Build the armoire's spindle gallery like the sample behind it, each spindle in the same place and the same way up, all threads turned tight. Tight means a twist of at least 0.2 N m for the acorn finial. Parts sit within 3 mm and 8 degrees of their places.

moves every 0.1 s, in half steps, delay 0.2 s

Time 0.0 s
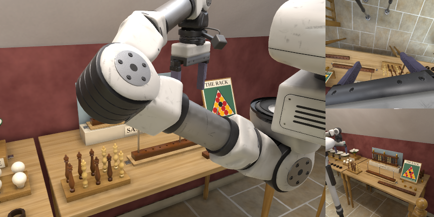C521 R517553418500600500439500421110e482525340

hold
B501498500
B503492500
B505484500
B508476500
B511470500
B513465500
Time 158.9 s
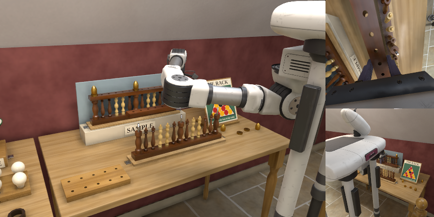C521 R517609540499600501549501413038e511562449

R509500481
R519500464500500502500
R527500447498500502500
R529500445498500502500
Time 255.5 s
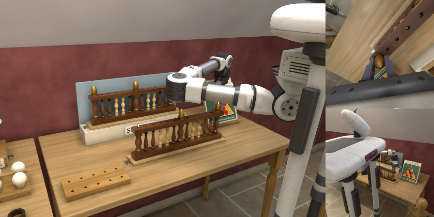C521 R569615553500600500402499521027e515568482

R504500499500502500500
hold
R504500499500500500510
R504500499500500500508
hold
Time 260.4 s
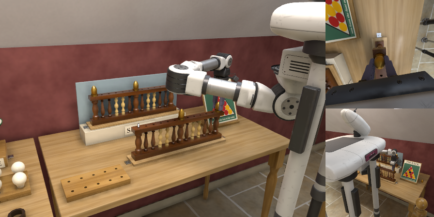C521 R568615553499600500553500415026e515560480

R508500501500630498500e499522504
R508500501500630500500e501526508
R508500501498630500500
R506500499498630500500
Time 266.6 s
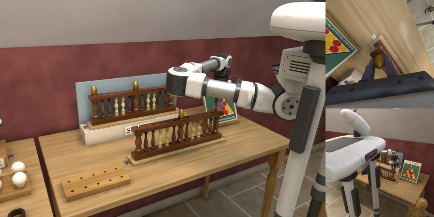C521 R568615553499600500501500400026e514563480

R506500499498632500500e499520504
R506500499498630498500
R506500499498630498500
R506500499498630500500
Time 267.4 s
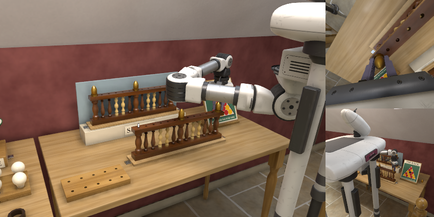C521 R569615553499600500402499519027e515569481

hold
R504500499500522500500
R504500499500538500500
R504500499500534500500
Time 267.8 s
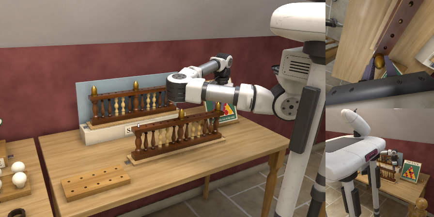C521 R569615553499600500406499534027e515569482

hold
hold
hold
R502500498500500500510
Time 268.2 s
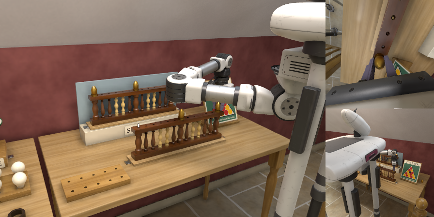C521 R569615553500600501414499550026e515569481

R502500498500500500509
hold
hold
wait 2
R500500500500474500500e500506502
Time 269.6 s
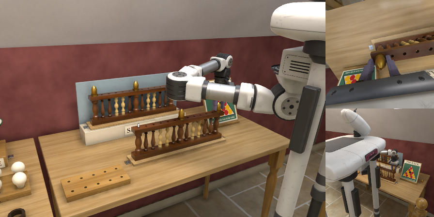C521 R569615553500600500420500440035e514567481

R500500500500374500500e500494500
R500500500500400500465
R500500500500446498500
hold
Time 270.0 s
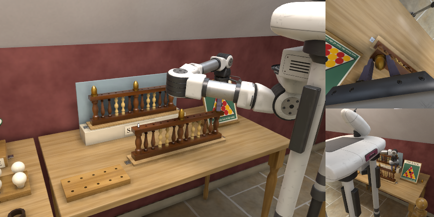C521 R569615553500600500494500400035e515564481

hold
hold
hold
hold
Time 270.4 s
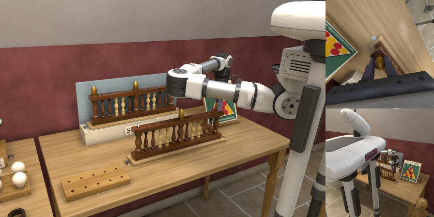C521 R569615553500600500508500400027e514564481

hold
R500500500500524502500
R500500500500568502500
R500500500500602500500
R500500502500614500500
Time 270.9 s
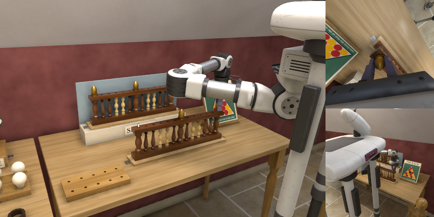C521 R569615553500600500498500400027e515564481

R500500502500616500500
R502500502500618500500e500516502
R502500502500618500500
R502500502500618500500
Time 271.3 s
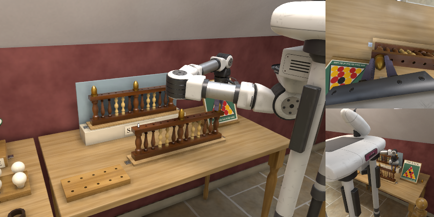C521 R569615553500600500429500430027e514566481

R502500502500618500500
R504500503500616500500
R504500503500592500500
R504500501500552500500
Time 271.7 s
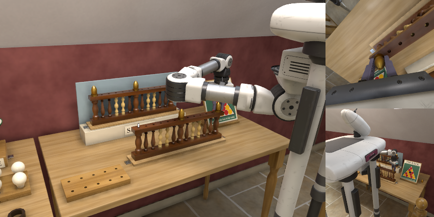C521 R569615553500600501400500503027e514568481

hold
hold
hold
R504500499498500500523
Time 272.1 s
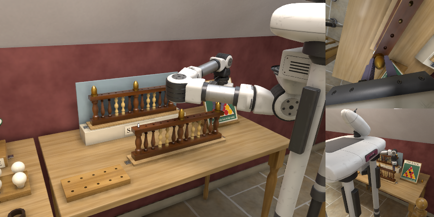C521 R569615553500600501406499534027e514569481

hold
hold
R502500498500500500500
R500500500
hold
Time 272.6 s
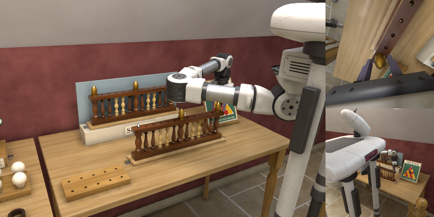C521 R569615553500600500406500534049e515569482

R500488500
R500468500
R500440500e503474506
R498412502e506438503
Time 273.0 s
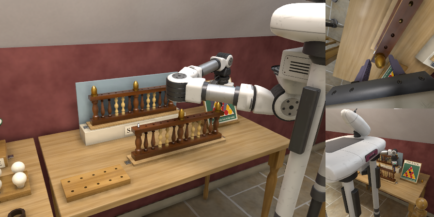C521 R569614553500600500406500534050e515568482

R498406500e508418497
R500420500e508432497
R500450500e506466501
R500478502
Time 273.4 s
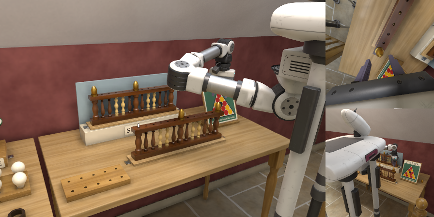C521 R569597553500600500406499534050e515558482

hold
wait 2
B504499500
B516496500
B532492499
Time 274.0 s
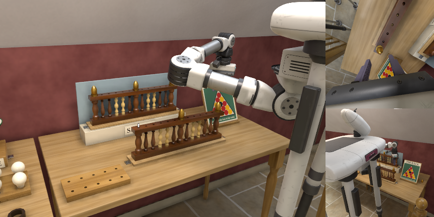C521 R569593553500600500406500534050e516553482

R497504504 B546489499
B553487499
B552488499
B545490499
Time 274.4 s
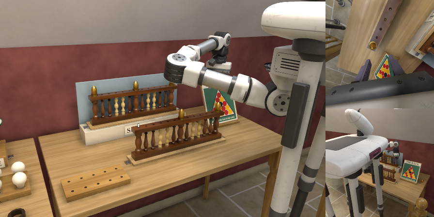C521 R565593563500600501406499535050e511553492

B531493499
B514496500
hold
hold
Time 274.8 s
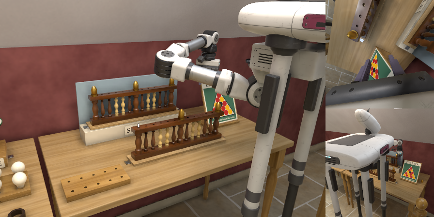C521 R556593580500600500406500535050e503553509

hold
hold
hold
hold
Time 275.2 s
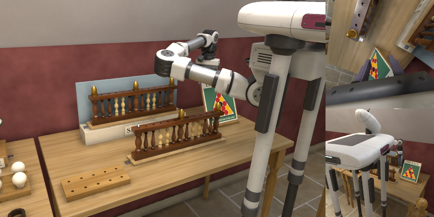C521 R556593580500600500406500535050e503553509

R502490516498498502504
R503480539494494503500
R507476570489488507500
R510478592485486508500
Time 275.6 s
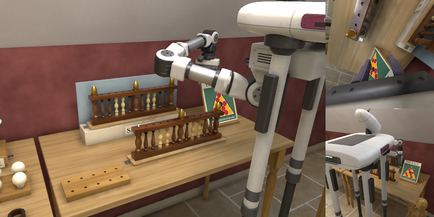C521 R556592581500600500406500534050e503553510

R512486607483484508500
R514496611485484506500
R515516611487484504500
R518534607488486500500e580496593
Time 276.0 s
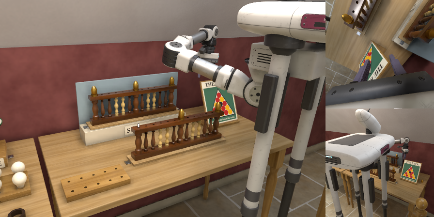C521 R558588598496599490403498526054e513547529

R519554599490488497500e577510585
R520566593493490493500e573528574
R521582586495492491500e566554565
R522588578497494490500
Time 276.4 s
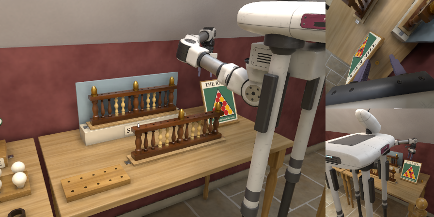C521 R562593620497598480401500516054e529547548

R528596566499494492500
R531602555501496494500
R536608535500496500500
R538610515501498504500
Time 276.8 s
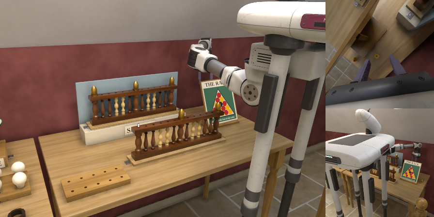C521 R567609635505597477401508511054e543558561

R543608494505500511500
R543600480506500513500
R533582478505500511500
R520560485
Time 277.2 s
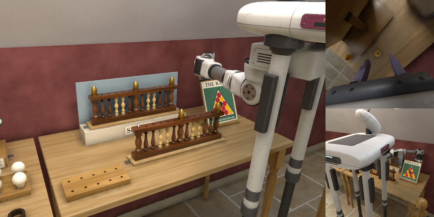C521 R575631639503597478401505509054e550569565

R509532493
R504512499
hold
hold
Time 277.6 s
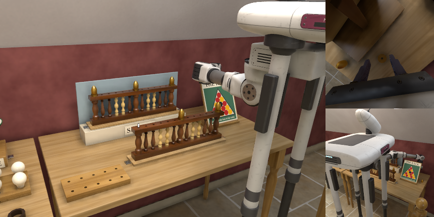C521 R579644636498598479400500509054e548574565

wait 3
R500500498
hold
R500500498
hold
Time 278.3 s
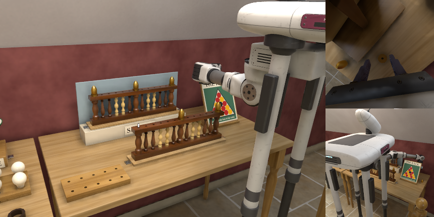C521 R580644636498598480400500509054e548574565

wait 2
R500500498
R503500492 B502499500
R504500486 B506498500
R506500483 B510496500
R507500479 B512495500
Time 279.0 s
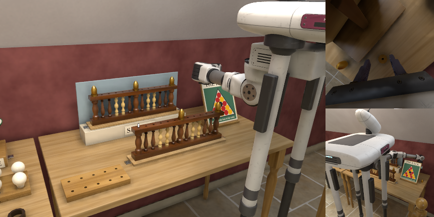C521 R580644635498598480400500509054e548574564

R509500475 B513495500
R510500473 B513495500
R508500473 B513495500
R507500477 B512495500
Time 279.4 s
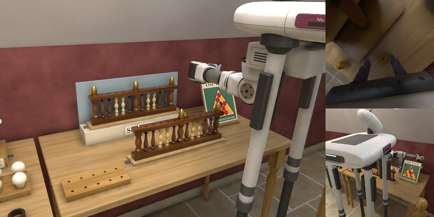C521 R580644636498598480400500509054e542573567

R507498481 B510496500
R506498487 B507497500
hold
hold
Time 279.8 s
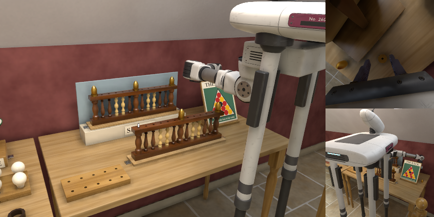C521 R580644636498598480400500509054e537573570

R500500500
hold
hold
hold
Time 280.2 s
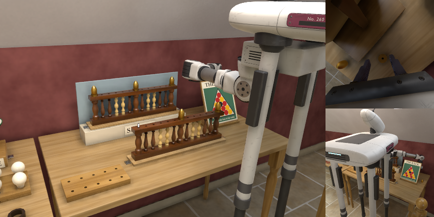C521 R580644636498598480400500509054e536573570

hold
Re502494502
hold
R500500500
hold
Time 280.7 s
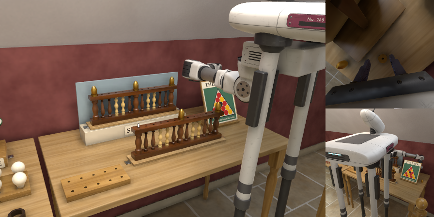C521 R580644636498598479400500509054e537572570

hold
hold
R498500498e536386515
Re579320525
R492494503e584344519
